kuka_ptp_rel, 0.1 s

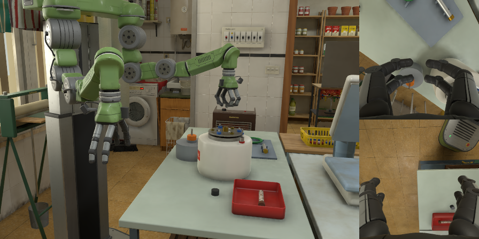R joints 23 2 66 48 68 -157 -67, 511 -379 207, 0 -1 -100, -38 92 -1, 126, tips 19 -86 139, 18 86 140, -18 86 139, -18 -86 139. L joints 23 -1 86 25 123 144 -104, 510 381 232, 0 0 -100, 92 -39 0, 23, tips 18 19 130, 18 -19 131, -18 -18 130, -18 19 131. Torso joints 767. Base. Camera 1178 -1021 503, -54 81 -21, 83 56 1

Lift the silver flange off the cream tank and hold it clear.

R: PTP_REL {A1 0.05, A2 -0.06, A3 0.06, A4 0.03, A5 0.04, A6 -0.02, A7 -0.01}
L: PTP_REL {A1 -0.01, A2 -0.13, A3 0.13, A4 0.03, A5 -0.04, A6 0.04, A7 -0.02}
L: GRIP(23.1)
SET_base({forward 6.5, left -9.8, turn_left 2.88})
